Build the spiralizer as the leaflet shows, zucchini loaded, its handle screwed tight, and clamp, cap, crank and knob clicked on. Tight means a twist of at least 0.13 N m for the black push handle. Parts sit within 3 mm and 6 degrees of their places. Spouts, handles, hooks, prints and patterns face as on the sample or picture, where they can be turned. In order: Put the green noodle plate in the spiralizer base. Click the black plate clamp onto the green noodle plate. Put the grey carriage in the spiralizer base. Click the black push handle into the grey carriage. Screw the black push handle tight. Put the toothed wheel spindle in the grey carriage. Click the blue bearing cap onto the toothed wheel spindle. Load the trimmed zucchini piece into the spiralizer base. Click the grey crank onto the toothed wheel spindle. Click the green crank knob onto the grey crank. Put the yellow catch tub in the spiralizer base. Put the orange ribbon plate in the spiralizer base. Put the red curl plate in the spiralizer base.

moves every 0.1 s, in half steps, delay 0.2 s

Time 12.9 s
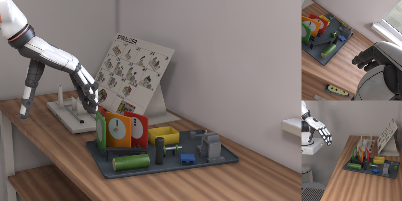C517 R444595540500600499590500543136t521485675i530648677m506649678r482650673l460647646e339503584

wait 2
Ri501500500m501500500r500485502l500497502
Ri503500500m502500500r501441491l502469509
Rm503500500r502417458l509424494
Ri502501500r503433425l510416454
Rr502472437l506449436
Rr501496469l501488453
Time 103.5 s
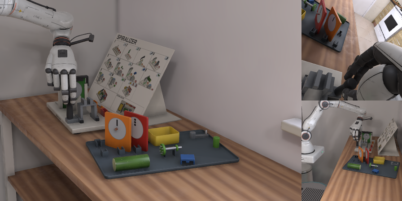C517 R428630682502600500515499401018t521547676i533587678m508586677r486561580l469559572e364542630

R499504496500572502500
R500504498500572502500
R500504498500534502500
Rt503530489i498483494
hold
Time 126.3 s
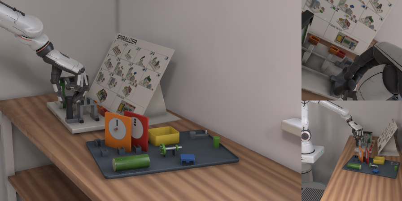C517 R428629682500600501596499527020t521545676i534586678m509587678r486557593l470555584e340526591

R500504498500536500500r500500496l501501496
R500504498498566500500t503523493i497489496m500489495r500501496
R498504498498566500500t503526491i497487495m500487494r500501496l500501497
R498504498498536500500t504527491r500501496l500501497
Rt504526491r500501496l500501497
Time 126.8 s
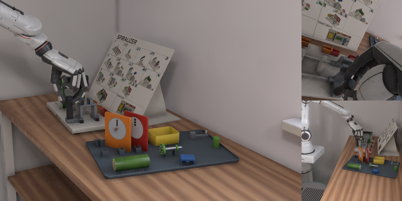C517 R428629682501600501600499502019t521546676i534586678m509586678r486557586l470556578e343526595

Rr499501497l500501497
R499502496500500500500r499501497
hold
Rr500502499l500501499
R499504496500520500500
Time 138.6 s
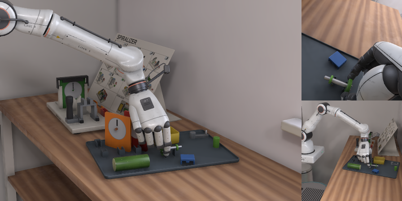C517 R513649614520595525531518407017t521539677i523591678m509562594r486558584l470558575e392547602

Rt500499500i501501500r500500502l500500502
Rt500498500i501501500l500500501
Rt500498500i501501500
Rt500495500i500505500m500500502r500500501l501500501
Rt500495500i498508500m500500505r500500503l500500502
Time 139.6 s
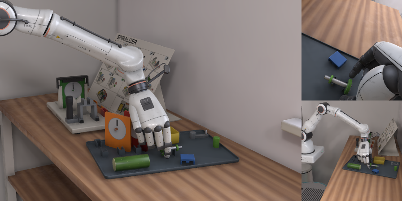C517 R513648614520595525531518407030t521531677i522602679m509562604r486558591l469557582e392547602

R500484500
R498470498l501499501
R498460498
R500460498
R500466498
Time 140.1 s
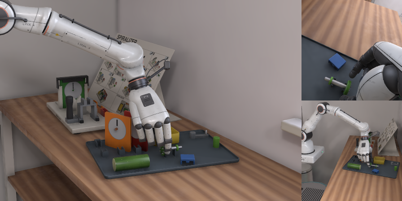C517 R513643614520595525531518407029t521531677i522602679m509562605r486557594l470555584e391546601

R500470498
R498480498
hold
hold
hold
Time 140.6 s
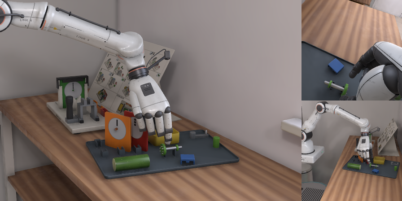C517 R513637613520595525531518407029t521531677i522602678m509562605r486557594l470555584e389544601

hold
R500498500500498500500t500499500i499502500
R500498502500494500500
hold
Rt501499500
hold
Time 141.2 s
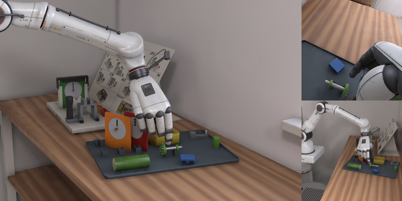C517 R513637614519595525534518408031t521530677i521603678m509562605r486557594l470555584e390544601

hold
R498520500
R498540500
R498548500
R500538498t500503500i500495500
R498526498t500506500i500493500
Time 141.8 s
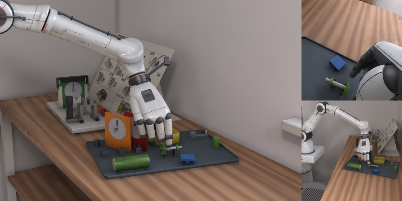C517 R513643614519595526534518408032t522530677i521603678m509562605r486557594l470555584e391545601

R498512498i500493500
Rt500505500i500493500
Rt500504500i500493500
Rt499504500i500493500
Rt500505499i501492498
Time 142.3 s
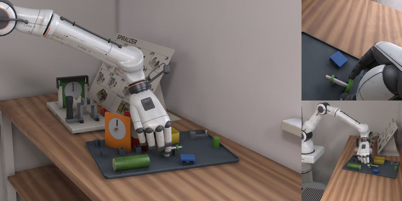C517 R513648614519595526534518408020t522536677i522594679m509562605r486557594l470555584e392547601

Rt501518495i503481494m500500497r500501497l500501497
Rt503531490i505470488m500499495r500500496l501500496
Rt503535488i505467487m500500495r500500496l501501496
Rt503536488i506466487m500500495r500500496l501501496
Rm500500495r500500496
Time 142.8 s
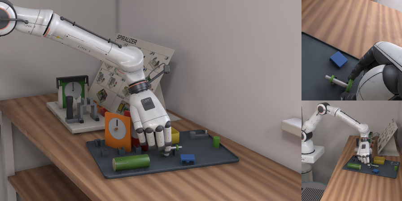C517 R513648614519595526534518408017t522538676i522590678m509561601r486557590l470556581e392547601

Rm500500496r500501496l500501497
Rm500500496r500501496l500501497
Rm500500496r500501496l500501497
Rt504526493i501473491
Rt501509498i499491498m500500501r500500501l500500501
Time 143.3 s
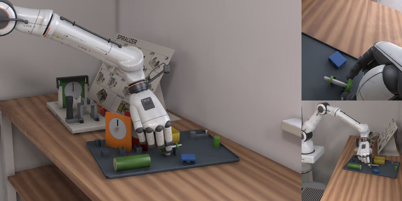C517 R513648614519595526534518408016t521539676i526591678m509562593r486558583l470558575e392547601

Rt500499500i500501500m500500503r500500503
Rt500499500i501501500
Rt500499500i501501500r500500501
Rt500498500i501501500
Rt500495500i500506500m500500502r500500501l500499502
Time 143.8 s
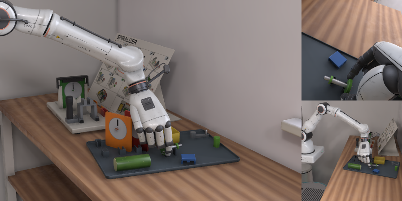C517 R513648614519595526534518408020t521536677i526593679m509562595r486558585l469558576e392547601

Rt501493499i498509499m500500506r500500503
Rt500496500i496507499m499500507r499501505l500500504
Rt500499500m499500506r499501505l500500504
R498496500i498500500m500500504r500500503l500500502
R498484500t500501500i499500500r500500502l500500502
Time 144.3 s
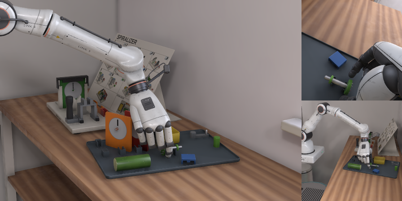C517 R513648614519595526534518408031t521530676i523602678m509561603r486558590l469557581e392547601

R498470498r500499502
R500462498i499500500l501499502
R500462498m500500501r500499502
R498466500l501499501
R498470500l501499501
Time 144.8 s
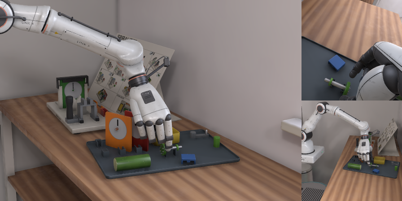C517 R514641614519595525534518408030t521531676i521602678m509561605r486557593l469556583e390545601

R498480500
hold
hold
hold
hold
R500500500500498500500t500499500i500501500
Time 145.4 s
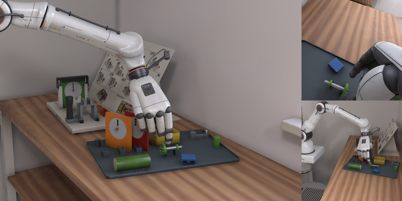C517 R513637614519595526534518408030t521531676i521602678m509561605r486557594l470555584e389544601

R500500500502496502500
hold
R498496498500500500500
hold
R498498500
R498502500
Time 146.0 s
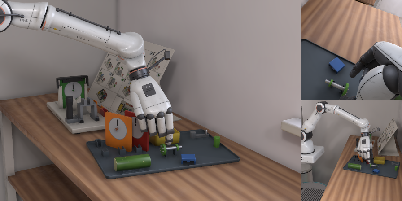C517 R513637614518595526535519408031t521530676i521603678m509561605r486557594l470555584e390544600

R498520500
R498538498
R498546498
R500538498t500503500i500497500
R498526498500500498500t500505500i500495500
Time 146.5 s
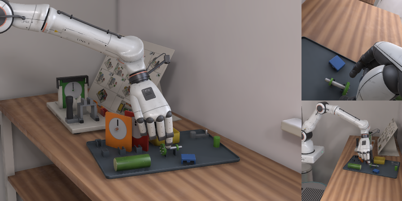C517 R513643614518595526535519408031t521530676i521603678m509561605r486557594l470555584e391546601

R498512498i500495500
R498502500t500504500i500495500
Rt500503500i500495500
Rt500503500i500495500
Rt500504500i500495500
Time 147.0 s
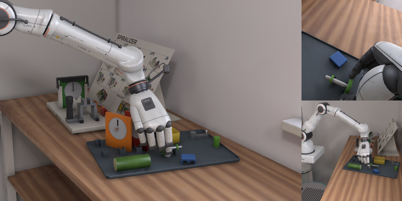C517 R514649614518595526535518408024t521535676i522598678m509561605r486557594l470555584e392547601

Rt500499500i500494500
Rt500501500i500498500
Rt501513497i502487496m500500498r500500497l500500498
Rt502528492i503476491m500499495r500500496l500500496
Rt503536488i505468487r500500496l501501496
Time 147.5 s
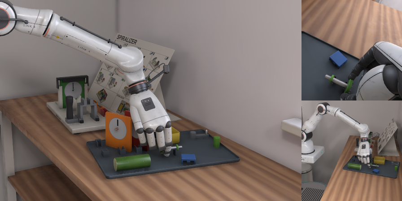C517 R513649614518595526535518408020t521536677i522592679m509561605r486557594l470555584e392547601

Ri505469488m500500495r500500496l501501496
Ri505468488m500500495r500500496l501501496
Rm500500495r500501496
R498494498i506468488m500500496r500501496l500501497
R498476498m500500496r500501496l500501497
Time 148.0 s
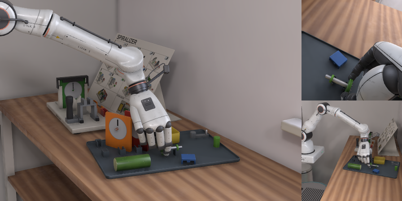C517 R513649614518595526535518408016t521538676i521591677m510561597r486557587l470557578e392547601

R498456498m500500496r500501496l500501497
R500442498
R500438498t504534489m500501497r499502498l500501498
R498430500
R498424500m500502498r499502498l500501499
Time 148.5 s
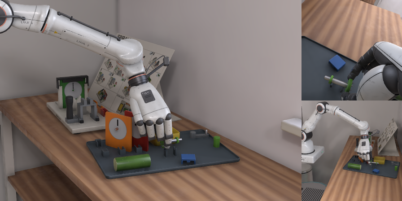C517 R513641614519595526535518408016t521539676i524591678m510561592r486558582l469558574e390545601

R498432500
R500446498
R500472498
hold
hold
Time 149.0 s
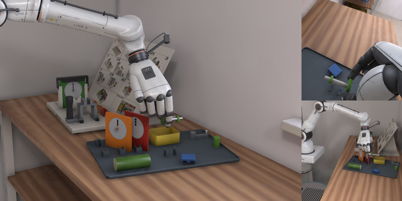C517 R513622614519595526535518408017t521539676i524591678m510563589r485560580l469559572e387542600

hold
hold
R498494500t505534489m500501500r500501499
R498482500e500482500
R498464500e500464500
R498450498e500456500
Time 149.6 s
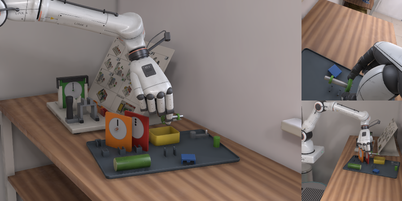C517 R513622614518595526535518408018t521539676i524591678m510564589r486561580l469559572e387541600

R498446498e500458500
R498450498e500460500
R498458498e502462500
R498460498t506534489e502462500
R498462500e502462500
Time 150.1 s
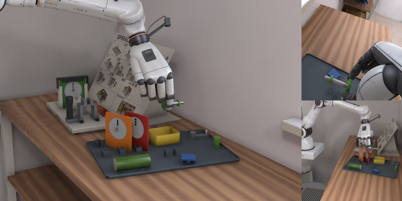C517 R513609614518595526535518408018t521539676i524591678m510564589r486561579l469559572e386529600

R498472500e502464502
Re504478501
hold
hold
hold
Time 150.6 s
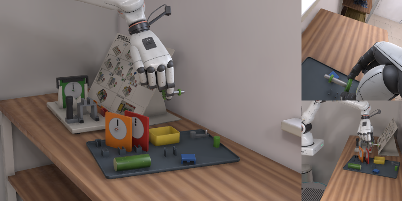C517 R513602614518595526535518408018t523538676i524591678m510564589r486561579l469559572e387522600

hold
B501501500
B510505500
B523512500
B534517500
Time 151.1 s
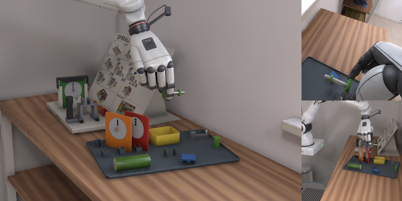C517 R513602614518595526535519408018t523538676i524591678m510564589r486561579l469559572e388522601

R501500504 B537519500
B530515500
B516508500
hold
hold
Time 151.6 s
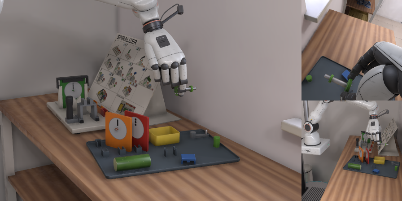C517 R525603630518595526535518408018t523538676i524591678m510564589r486561579l469559572e398522615

hold
hold
hold
hold
hold
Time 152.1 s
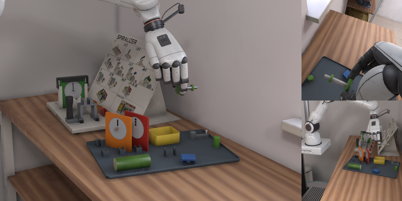C517 R525602629518595526535518408018t523538676i524591678m510564589r486561579l469559572e398522615

R474500517498512500500
R449502535496522501500
R435502550494530501500
R428502555494534503500
R426504555495534505500
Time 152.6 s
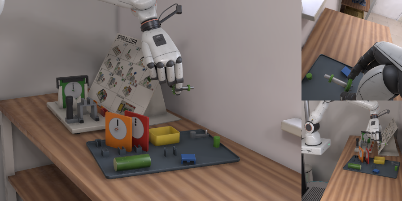C517 R520603633520595524527518405018t523538676i524591678m510564589r486561579l469559572e396521617

R424506556495534505500
R425508557495536505500
R426508555497536505500
R426508555497536505500
R426506555495534505500
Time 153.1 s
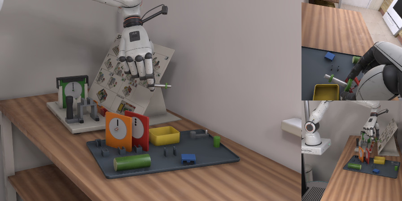C517 R499604649525596511491513401018t523538676i524591678m510564589r486561579l469559572e393522627

R425508557495534505500
R426510555495536505500
R426510555497536505500
R426510555496536503500
R426510553496536503500
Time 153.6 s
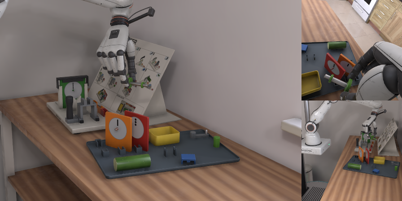C517 R482607663525597499462509408018t523538676i524591678m510564589r486561579l469559572e393525635

R426512555497536505500
R428514555497534505500
R428516553497534505500
R426516553496536503500
R430520553496536503500
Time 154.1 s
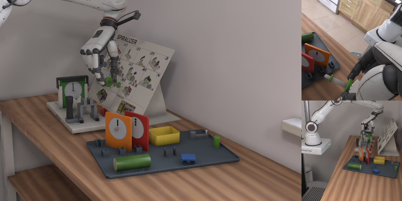C517 R462610678521597488434505425018t523538676i524591678m510564589r486561579l469559572e393531644

R431524550497534505500
R439526545497530505500
R455528532498522502500
R469528521500516502500
R483516509
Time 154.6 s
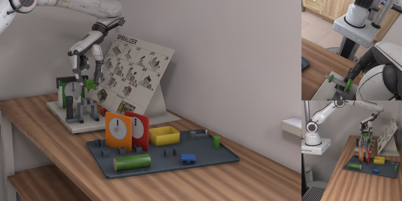C517 R444616692514597478413501450018t523538676i524591678m510564589r486561579l469559572e394537652

R494504501
hold
hold
hold
hold
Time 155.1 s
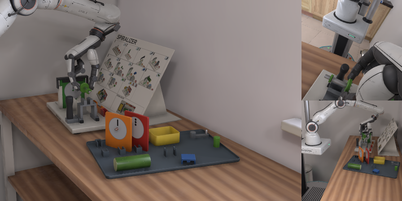C517 R440621696511597477410500456018t523538676i524591678m510564589r486561579l469559572e394539654

R499496496
hold
R499498496
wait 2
R499508496502502500500
R499520496502502498500
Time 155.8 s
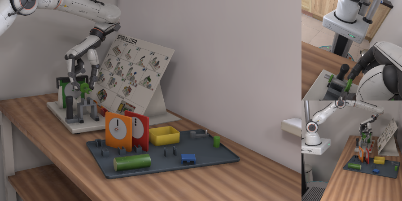C517 R440621695511597477410500456018t523538676i524591678m510564589r486561579l469559572e394539653

R499526496
R500522498502500500500
R501518496
R501514494
R501514494
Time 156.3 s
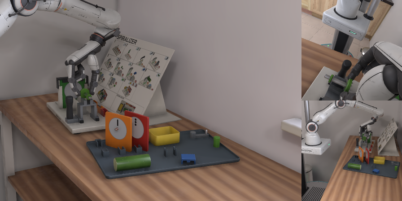C517 R440627695512597478410501457018t523538676i524591678m510564589r486561579l469559572e395539654

R499516496i503469488
R498520498
R498518498
R498510498
hold
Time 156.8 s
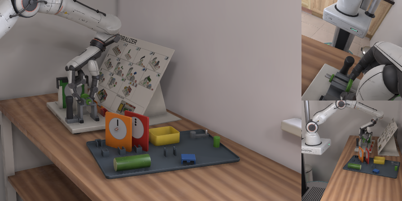C517 R440631695512597478410501457018t523538676i522591677m510564589r486561579l469559572e395540654

R500508498
hold
Rt503535488i505470489
R500500498
R500492498
R499490496
hold
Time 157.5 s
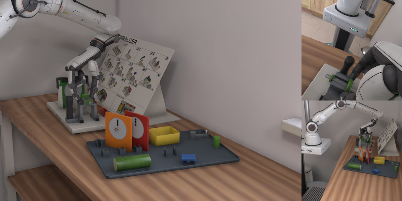C517 R440631695511597478410501457018t523538676i521591677m510564589r486561579l469559572e395541654

hold
hold
R498488498498500498500
R498480500
R498476500497500496500
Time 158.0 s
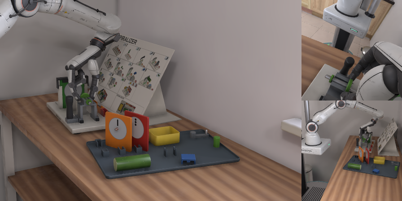C517 R440630695512597478410501457018t522539676i521591677m510564589r486561579l469559572e395540654

R498476498495500497500
R498478498495500497500
R498482498
R498498498498500498500
R501514496
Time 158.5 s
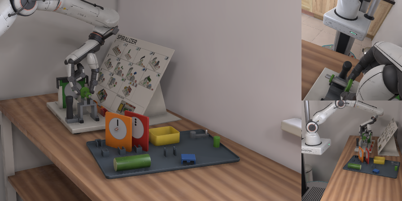C517 R440624695514596475410502457018t522539676i521591678m510564589r486561579l469559572e393539654

R503520493
R503514493t502534489i505469489
R499514494
R497518496
R498520498
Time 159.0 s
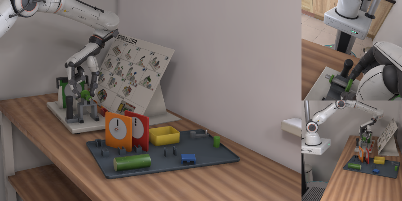C517 R441628695515595474410502457018t522539676i521591678m510564589r486561579l469559572e394540655

R500518500
R500510498
hold
hold
R500498498
R500492498
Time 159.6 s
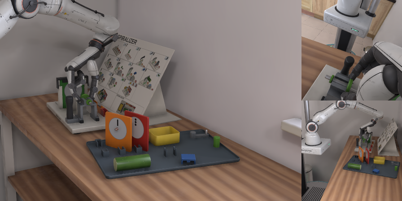C517 R440631695515595474410502457018t521539676i521591678m510564589r486561579l469559572e395542656

R499490496
hold
hold
hold
R498488500
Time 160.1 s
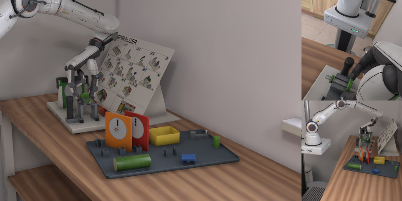C517 R440630695515595474410502457018t521539676i521591678m510564589r486561579l469559572e394541655

R498478500
R498476500
R498478498
R498478500
R498480500
